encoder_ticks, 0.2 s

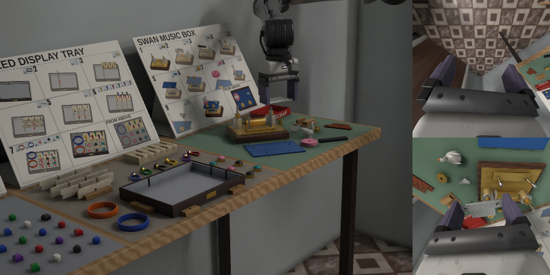R joints 35 87 -48 98 86 -77 -24, 399 -580 103, -1 1 -100, 56 -83 -1, 77. L joints 88 10 -82 91 88 -97 81, 497 -48 232, 0 0 -100, 0 -100 0, 94. Torso joints 368. Base. Camera 1998 -544 479, -95 -14 -29, -14 99 -3
2447,3035,1497,3158,3026,1167,1775,77,3047,2157,1110,3080,3048,942,2968,94,368,0,0,2048

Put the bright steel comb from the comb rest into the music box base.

2542,2971,1455,3034,3003,1124,1791,67,3046,2157,1109,3080,3048,943,2967,94,368,0,0,2048
